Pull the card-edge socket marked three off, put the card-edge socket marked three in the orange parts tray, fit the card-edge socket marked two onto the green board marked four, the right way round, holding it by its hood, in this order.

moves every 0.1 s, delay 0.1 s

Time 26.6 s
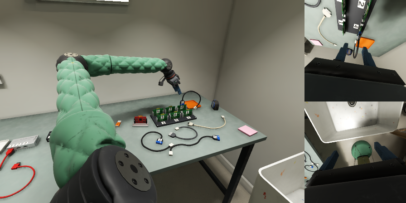C526 R633562288500600500539500408110e658525165 L544596479547587516468500595044e413532398 E568526

L508513502
L503504499
hold
hold
L499498499
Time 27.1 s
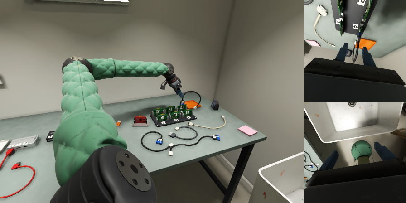C526 R633562288500600500539500408110e658525165 L547601480547587516467500595044e416536400 E568526

hold
hold
L499496498
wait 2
L499498498
hold
L500499499
L503506502
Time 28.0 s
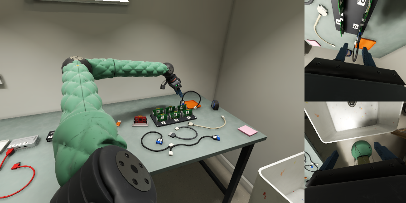C526 R633562288500600500539500408110e658525165 L546601480547587516467500595044e416536400 E568526

L506514506
L510524511
L513528513
L512525509
L509517504501500500500
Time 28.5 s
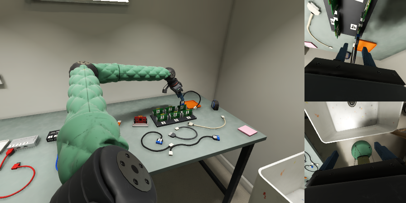C526 R633562288500600500539500408110e658525165 L551613485547587516467501595044e422544405 E568526

L506511501
L505507500
hold
L500499499
L499499499500500500460
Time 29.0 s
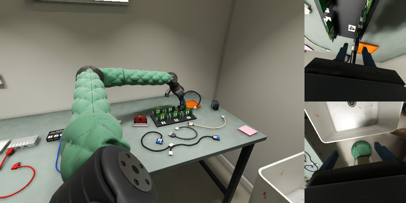C526 R633562288500600500539500408110e658525165 L554618487547587516468500595044e424547406 E568526

L499498499500500500460
L500498498500500500460
L500497498500500500480
hold
hold
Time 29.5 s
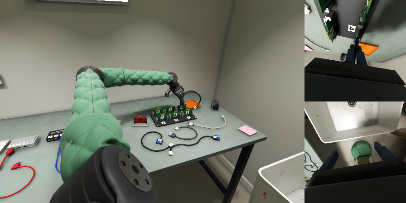C526 R633562288500600500539500408110e658525165 L554618487547587516467500595009e425547406 E568526

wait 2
L499495498
L499492498
L499487498
L501482500
L509479508496502500500
L518483517491503502500
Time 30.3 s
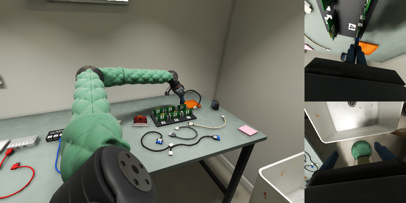C526 R633562287500600500539500408110e658525164 L555614487546587515468501595009e424547406 E568526

L525498523488504504500
L527505527488504504500
R499499500 L527509527489504504500
L526510525491503504500
L526511523493502503500
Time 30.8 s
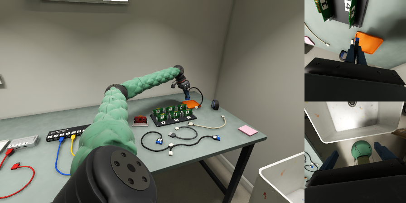C526 R632562287500600499539500408110e657525164 L569615502541591490475521594009e458576415 E568526

R499498497 L525513522495501503500
L522513519496501502500
L517511514498501502500
L508505508499501501500
L502500502
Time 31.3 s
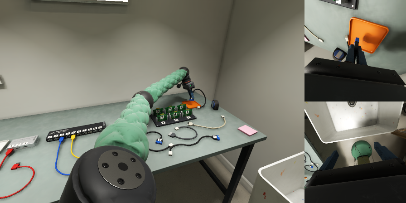C526 R632562288500600500539500408110e657525164 L579622511538591482477528593009e485581416 E568526

hold
hold
L499498498
hold
R500499499 L500498498
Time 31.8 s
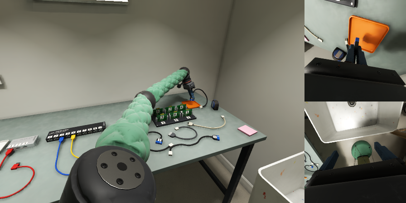C526 R632562288500600500539500408110e657525165 L579621512538591482477528593009e486581417 E568526

hold
L499500498
L500505498
L502511498
L503516498
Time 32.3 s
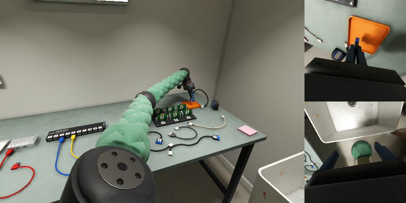C526 R632562288500600500539500408110e657525165 L580624512538591482477528593009e486582416 E568526

L503517499
L501513499
L499508498
L498504497
L498501498501500500513
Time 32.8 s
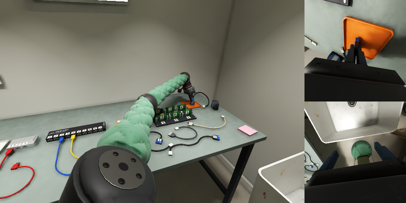C526 R632562288500600500539500408110e657525164 L581632512538591482477528593009e488585416 E568526

hold
hold
hold
L499498498500500500522
hold
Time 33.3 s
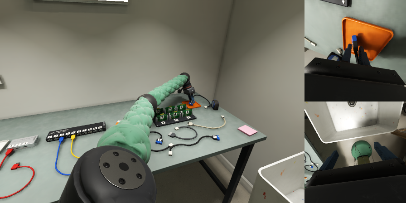C526 R632562288500600500539500408110e657525165 L581632512538591483477527593032e488586416 E568526

hold
L499497498
hold
hold
L497492499500499500514
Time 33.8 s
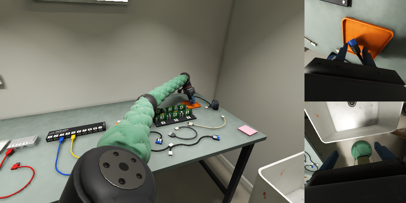C526 R632562288500600500539500408110e657525165 L581632512538591482477528593044e488586416 E568526

L494486500
L490477502501500500500
L488473503503501500500e506489503
L489475502510505503500e495489502
L490479500519509507500e483491502
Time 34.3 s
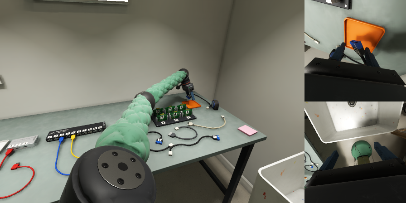C526 R632562287500600500539500408110e657525164 L577624513537592485478524594058e485582416 E568526

L491484498524511509500
L492487498525511509500
L493488496525512508500
L494487495525513508500
L494487493524514507500
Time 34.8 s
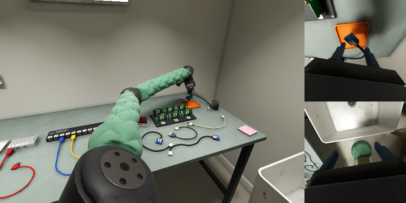C526 R632562288500600500539500408110e657525165 L573617513522595521497479598058e468577417 E568526

L494487490524515507500
L494487488524516506500
L495487485524517506500
L495487483523517506500
L496487480522518506500
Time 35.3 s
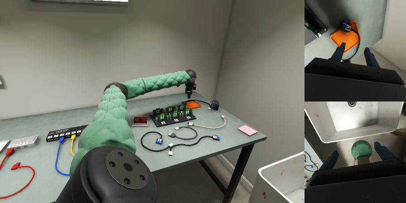C526 R632562288500600500539500408110e657525165 L571611507523579557531438572058e446568414 E568526

L496488478521519505500
L497488476521519505500
L497489473520520505500
L498489470519521504500
L498491468518522504500
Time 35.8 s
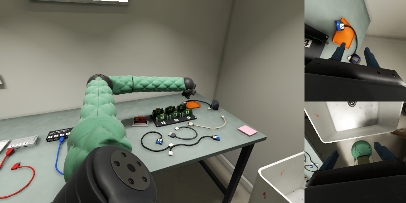C526 R632562288500600500539500408110e658525165 L570606496537559572555424534058e433558410 E568526

L498492465518523505500
L498493463517523505500e482485491
L499495461516524505500
L499496459516525504500
L499498458515525504500
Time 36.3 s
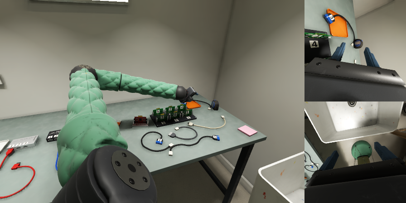C526 R633562288500600500539500408110e658525165 L569603475565539565565428478058e417544403 E568526

L500499456515525504500
L501500456515525505500
L501502457514525505500
L501504457513526505500
L502505458513526505500
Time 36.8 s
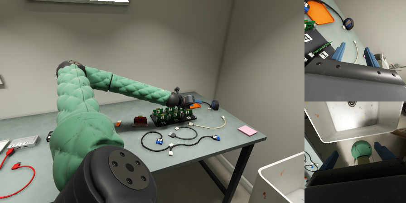C526 R633562288500600500539500408110e658525165 L570605454585533542553443437058e410540398 E568526

L502507459513525505500
L503509460514525506500
L503511463514525506500
L504513465514525507500
L505513468513525507500
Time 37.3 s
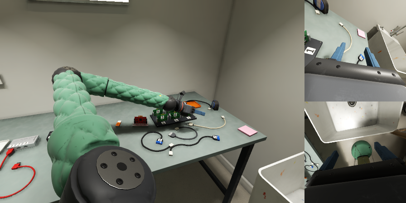C526 R633562288500600500539500408110e658525165 L572610433593536509522468408058e406546396 E568526

L506515471514525508500
L506516475514524508500
L506519478515524509500
L506521481514523510500
L506520486511517508500
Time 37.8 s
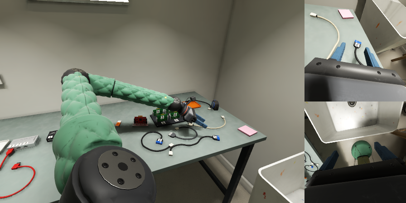C526 R633562288500600500539500408110e658525165 L575620419583552481481494402058e412549400 E568526

L505516491507511506500
L503508495
L501501498501502501500
hold
hold
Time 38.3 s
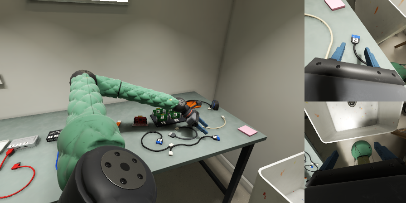C526 R633562288500600500539500408110e658525165 L577627416576560474467500406058e418551404 E568526

hold
hold
E492500
E468500
E434500
E402500
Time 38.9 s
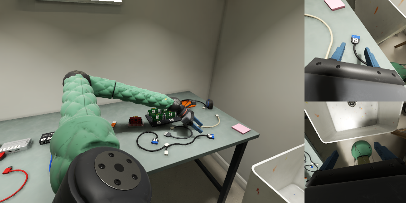C526 R628562296500600500545500411110e661525176 L565627421577560479474500404058e407551398 E564526

E382500
E382500
E399500
E433500
hold
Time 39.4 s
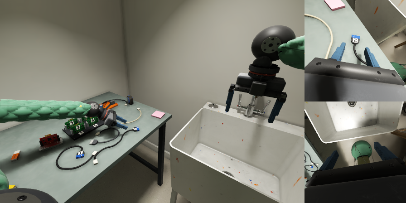C526 R568562357500600500587500451110e663525275 L445627424576560526532500405058e327551316 E530526

hold
hold
hold
hold
hold
R491499505
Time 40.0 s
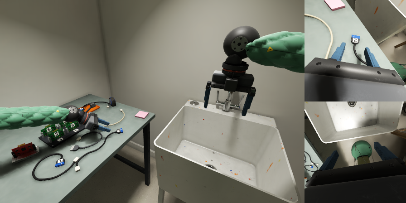C526 R561562360500600500590500455110e660525283 L435627421574560530537500407058e323551308 E527526

R481500512
R469502521
R462502528e465498538
R458502530e460496539
R458501530
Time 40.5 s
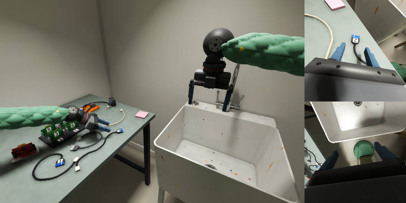C526 R545564372500600499590499455110e646524298 L436627421574560530537500407058e323551308 E527526

R458502530
R459502530
R458502530
R459502530 L501498499
R458502530e450501530
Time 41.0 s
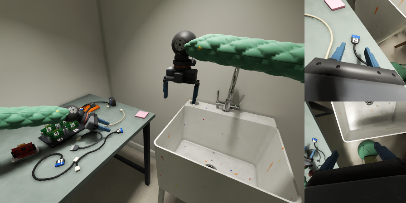C526 R524565387500600499590499456110e629524312 L436627421574560530537500407058e323551307 E527526

R457502530
R457501530
R460501529
R468501523
R478501516
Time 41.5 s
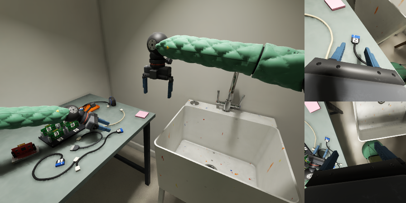C526 R502567403500600499590499455110e604524324 L436627421574560530537500407058e324551307 E527526

R490499508
hold
hold
hold
hold
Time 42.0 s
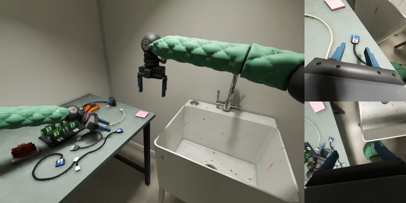C526 R498567406500600500590500456110e597524327 L436626420574560530537500407058e324551307 E527526

R500499499
R500498498
hold
hold
R501498498
hold
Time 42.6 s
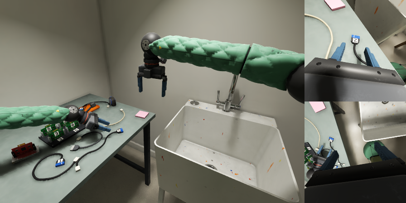C526 R498567406500600500590500455110e597524327 L436626420574560530537500407058e324551307 E527526

hold
L495489503498497501500
L490479508496494502500
L484468513494492504500
L479462517493489505500
L475460522492487505500
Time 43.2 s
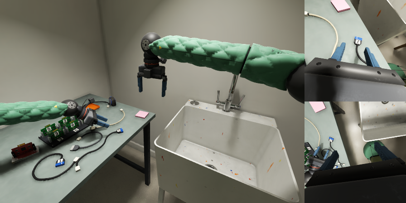C526 R498567406500600500590500455110e597524327 L432619424570564531543496410058e324549306 E527526

L472464524491486505494
L468471529489484506500
L465480531488482507500
L463490533488482508500
R501498498 L461497534487481508500
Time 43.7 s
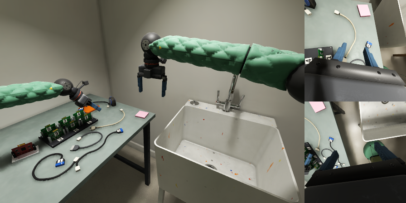C526 R498567406500600500590500456110e597524327 L414603440552578535570486430052e325549310 E527526

L460502535487481508500
L460503534487481508500
L460503534487481508500
L461504533488481509500
L461504533488481509500
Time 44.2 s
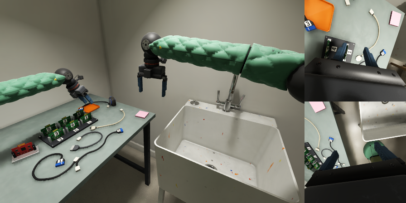C526 R498567406500600500590500456110e597524327 L394604457532590529589482458052e331557321 E527526

L461503533487481508500
L461503533487481508500e538527550
L462504533487481509500e544522552
L462503533488481509500
L465505530488482508500
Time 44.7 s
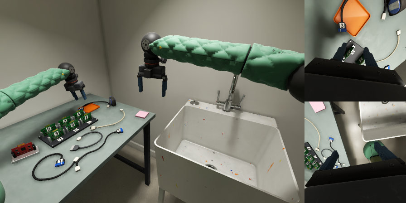C526 R498567406500600500590500455110e597524326 L373607474511598514599489495052e345569342 E527526

R500498498 L473516522491486507500
L484527513494492505500
L491528505497496503500
L498521501500499502500
L500511498
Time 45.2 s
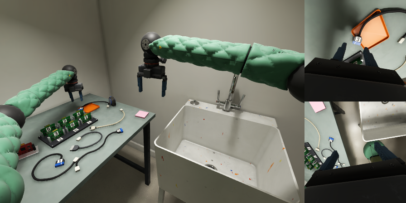C526 R498567405500600500590500455110e597524326 L360618485501600499598499517052e361573357 E527526

hold
L501498499
hold
L502499499
L503504498500501500500
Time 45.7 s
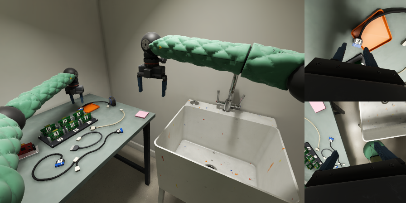C526 R498567405500600500590500456110e597524326 L360621485500600500598500517052e361575357 E527526

L505510499500503500500
L507517499500504500500
L507522499500504500500
L505521499500503500500
L503516499
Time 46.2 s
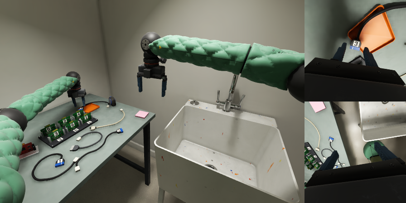C526 R497567405500600500590500456110e597524326 L363629485500600500599500512052e362577357 E527526

L501510498
L501506498
L501502498
hold
hold
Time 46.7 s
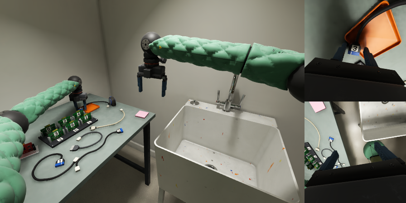C526 R498567405500600500590500455110e597524326 L363635485500600500599500511052e362579357 E527526

L500497498501500500460
L500497498501500500460
L500498498500500500460
L501498499500500500460
L501498499500500500466
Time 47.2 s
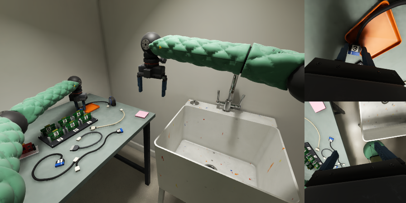C526 R498567405500600500590500455110e597524326 L363635485500600500599500511035e362579357 E527526

hold
hold
L500498498
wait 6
L501498497
hold
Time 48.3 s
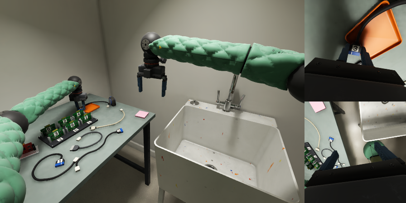C526 R498567405500600500590500455110e597524326 L363635486500600500599500511034e362579357 E527526

hold
hold
L500494499
L502490500
L507489504500497500500
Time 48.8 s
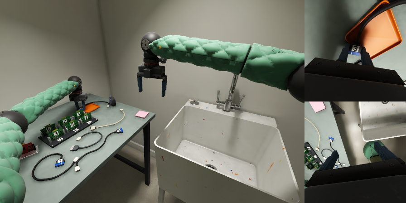C526 R498567405500600500590500456110e597524326 L363635485500600500599500511034e362579357 E527526

L513492510500494500500
L518496514501492500500
R501499499 L518499514501492501500
L515502511500494501500
L510505506500496500500
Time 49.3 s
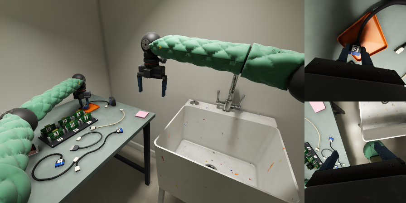C526 R498567405500600500590500456110e597524326 L370632491500600500598500521034e369579363 E527526

L505507502
L501508500
R500498498 L501506499
L502504498501500500514
L501501498
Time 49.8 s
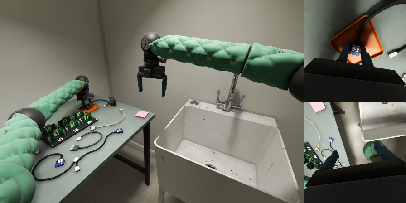C526 R498567405500600500590500455110e597524326 L372637494500600500597500525034e373581365 E527526

L500500498500500500500
hold
L501499498
hold
hold
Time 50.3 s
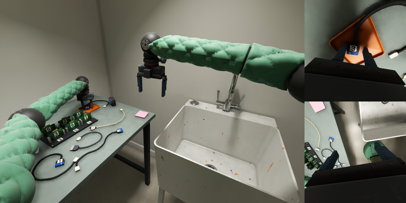C526 R497567405500600500590500456110e596524326 L372637494500600500597500525048e373581365 E527526

R501498498
hold
L500499498500500500510
hold
L500498498500500500520
L501497498
